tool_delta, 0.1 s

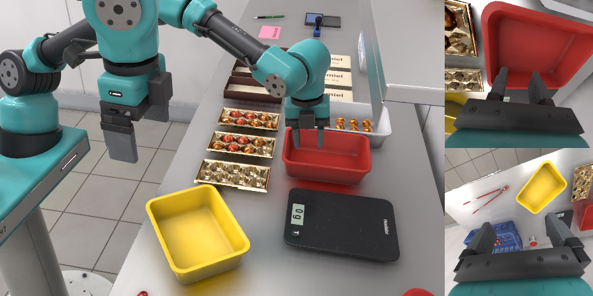R -114 358 523, 0 100 0, 30 0 95, 94. L 199 590 835, 15 99 -3, 97 -15 -19, 40. Camera 677, 0 59 80, 100 0 0

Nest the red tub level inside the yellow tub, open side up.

L502493495
